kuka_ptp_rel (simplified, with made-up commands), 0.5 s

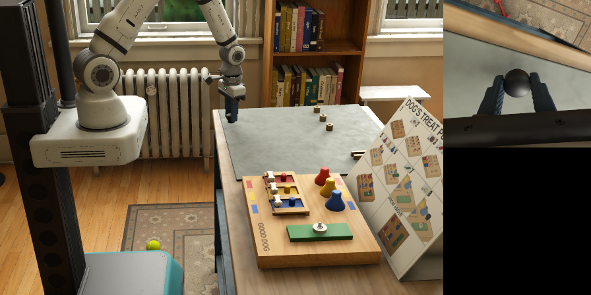R joints -27 36 120 2 26 0, 436 209 49, -1 0 -100, -44 90 0, 33. Torso joints 497. Base. Camera 364 -1428 751, 2 89 -45, 100 -2 0

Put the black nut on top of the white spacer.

PTP_REL {A1 12.42, A2 -5.69, A3 1.65, A4 -1.02, A5 4.22, A6 -24.84}
GRIP(0.0)
